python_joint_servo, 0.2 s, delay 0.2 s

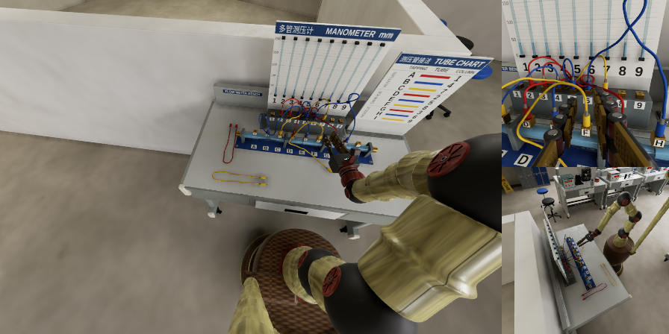R joints 31 -10 45 126 136 67 12, 558 -109 173, 97 16 -16, 17 -99 2, 23. Torso joints 84. Base. Camera 41 196 759, 49 5 -87, 10 -100 0
arm.servo_j([0.541, -0.173, 0.778, 2.203, 2.373, 1.164, 0.211])
arm.gripper.move(0.023)
torso.move(0.084)
base.move(0.000, 0.000, 0.000)

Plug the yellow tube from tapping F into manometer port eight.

arm.servo_j([0.644, -0.303, 0.500, 2.350, 1.957, 0.821, 0.576])
arm.gripper.move(0.030)
